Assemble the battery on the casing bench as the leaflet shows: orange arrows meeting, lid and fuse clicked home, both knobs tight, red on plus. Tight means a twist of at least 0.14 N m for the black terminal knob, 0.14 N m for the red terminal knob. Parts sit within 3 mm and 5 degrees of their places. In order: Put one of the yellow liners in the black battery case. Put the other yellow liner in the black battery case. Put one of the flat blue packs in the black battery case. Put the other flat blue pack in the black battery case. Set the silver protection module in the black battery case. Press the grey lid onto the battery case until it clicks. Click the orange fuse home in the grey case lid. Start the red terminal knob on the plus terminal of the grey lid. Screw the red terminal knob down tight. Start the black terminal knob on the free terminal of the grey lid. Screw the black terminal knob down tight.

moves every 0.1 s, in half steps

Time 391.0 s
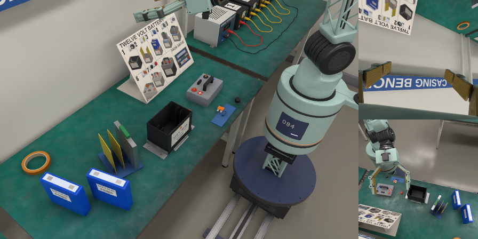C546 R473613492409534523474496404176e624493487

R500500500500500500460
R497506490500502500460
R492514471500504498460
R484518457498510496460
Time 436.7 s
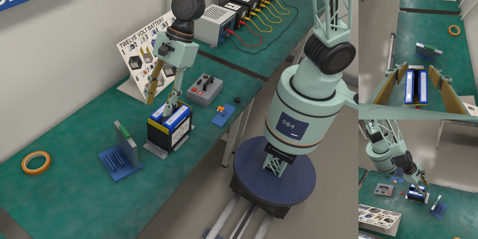C546 R484674434473592471428501569077e582507476

R399498448502522500500
R401500446502520500500
R410506453500518500500
R426512462500516502500
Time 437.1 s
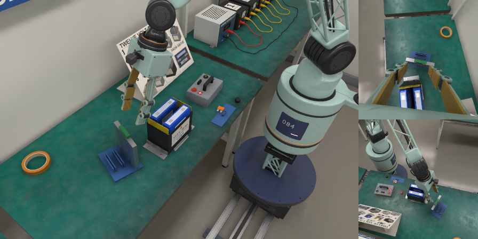C546 R464674423473594478439501579077e570515468

R451516477
R477516487498504504500
R492512496
R498506498498502502500
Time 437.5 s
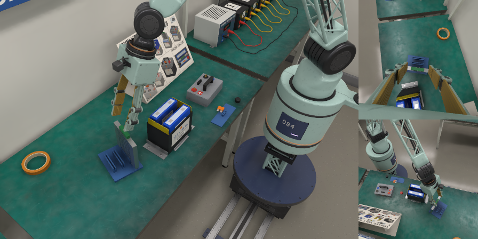C546 R457677420471594479442501582077e564519465

hold
hold
R502516500
R504534500
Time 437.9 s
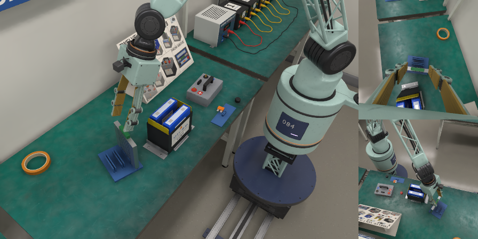C546 R457678420471593479443501582077e564519464

R502550500502500500500
R502552500
R500540500
R498524500500500502500
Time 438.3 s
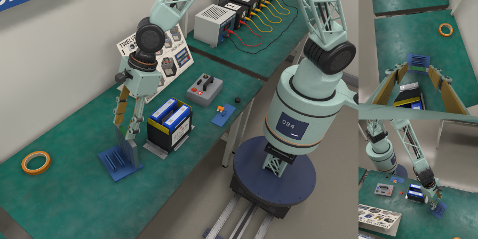C546 R457689420471594480443500582077e559523462

R498508500
hold
hold
R500500500500500500473
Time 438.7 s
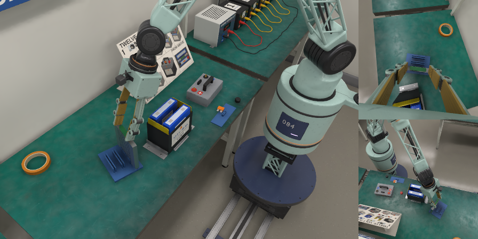C546 R457689420470593480443500582077e558524462

hold
hold
hold
hold
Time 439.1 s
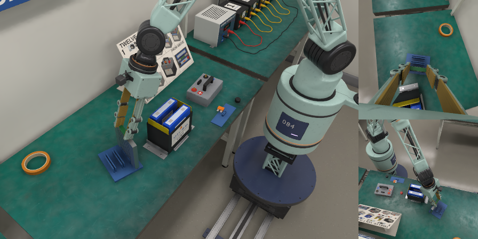C546 R457690420470593479443500582059e558524462

hold
hold
hold
R498480500
R498456500
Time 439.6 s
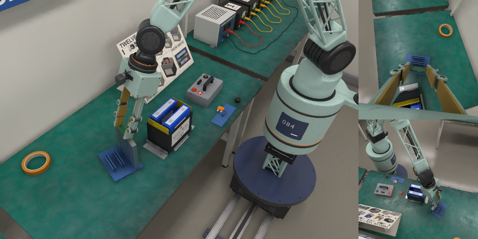C546 R457688420470593480443500582059e559523462

R498428500498506500500
R498414498498512502500
R504414498500520502500
R508424500500530502500
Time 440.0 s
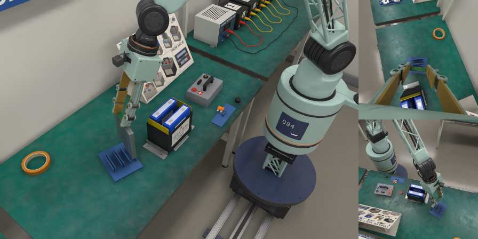C546 R457671420468593482452500588059e568516464

R516432509500536500500
R525436515500540500500
R537440524500542500500
R546448531500544500500
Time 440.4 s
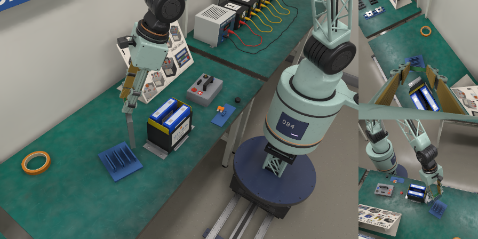C546 R463658424464593492480500598059e580510465

R558454537500546500500
R566460542500550498500
R571464548502554498500
R577470552502556496500
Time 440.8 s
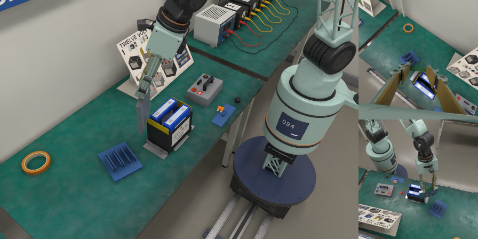C546 R477650433463593506517501599059e594503467

R585476557500558496500
R585484559500560498500
R581502555502550496500
R568520546502538496500
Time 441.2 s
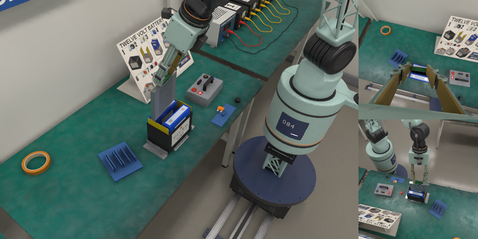C546 R494648445468593519553501585059e605499470

R540530530502522496500
R519526515500510498500
hold
R502504502500502498500
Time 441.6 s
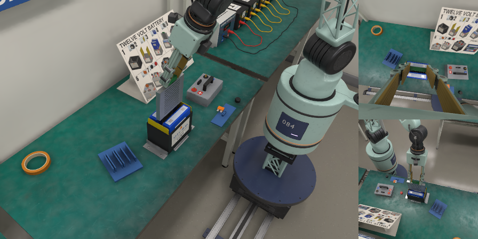C546 R498652448470593521559501581059e605499470

hold
hold
R500504498502500500500
R500512498
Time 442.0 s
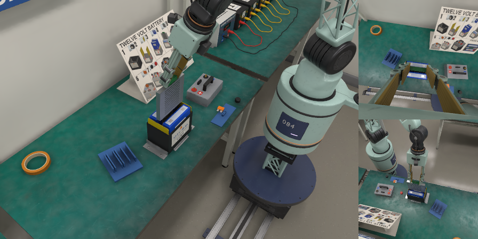C546 R498653447471593522559500581059e605499469

R500520500
R502524500500500498500
R502530500
R502536500
